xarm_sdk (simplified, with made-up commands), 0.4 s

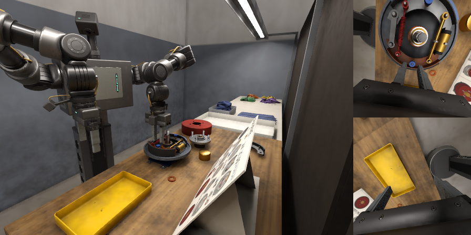R 478 -205 190, 0 0 -100, -100 0 0, 110. L 490 77 125, 0 0 -100, 97 23 0, 28. Base. Camera 1037 -368 425, -67 69 -27, 71 70 2
right.set_servo_cartesian([477.5, -205.5, 190.0, -180.0, 0.1, -89.8])
right.set_gripper_position(850)
left.set_servo_cartesian([490.3, 77.3, 124.9, -179.8, -0.3, 103.2])
left.set_gripper_position(218)
base.move(0.0, 0.0, 0.0)

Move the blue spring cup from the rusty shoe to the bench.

right.set_servo_cartesian([477.2, -205.5, 190.2, -179.9, 0.2, -89.8])
left.set_servo_cartesian([491.1, 79.4, 124.8, -179.8, -0.3, 103.1])
